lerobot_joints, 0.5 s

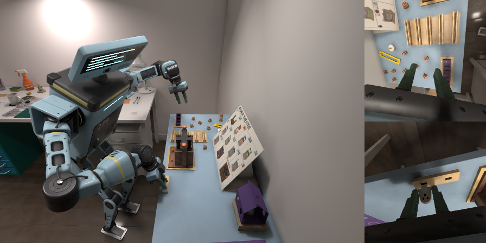R joints 100 51 -88 119 -126 71 -123, 509 -197 40, 40 11 -91, -27 96 -1, 29. L joints 120 71 -76 128 -94 93 -36, 446 319 219, 31 0 -95, -95 5 -31, 38. Torso joints 399. Base. Camera 771 -773 778, -24 81 -53, 96 29 0
{"right_j1.pos": 100.0, "right_j2.pos": 51.2, "right_j3.pos": -88.0, "right_j4.pos": 119.2, "right_j5.pos": -125.7, "right_j6.pos": 71.4, "right_j7.pos": -122.9, "right_grip.pos": 26, "left_j1.pos": 119.9, "left_j2.pos": 71.2, "left_j3.pos": -75.5, "left_j4.pos": 128.1, "left_j5.pos": -94.0, "left_j6.pos": 92.9, "left_j7.pos": -36.5, "left_grip.pos": 35, "t1.pos": 399.4, "forward.pos": 0.0, "left.pos": 0.0, "turn_left.pos": 0.0}

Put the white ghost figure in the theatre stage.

{"right_j1.pos": 102.4, "right_j2.pos": 39.0, "right_j3.pos": -86.3, "right_j4.pos": 124.5, "right_j5.pos": -125.9, "right_j6.pos": 83.6, "right_j7.pos": -109.3, "right_grip.pos": 24, "left_j1.pos": 119.9, "left_j2.pos": 71.2, "left_j3.pos": -75.5, "left_j4.pos": 128.1, "left_j5.pos": -94.0, "left_j6.pos": 92.9, "left_j7.pos": -36.5, "left_grip.pos": 35, "t1.pos": 399.3, "forward.pos": 0.0, "left.pos": 0.0, "turn_left.pos": 0.0}
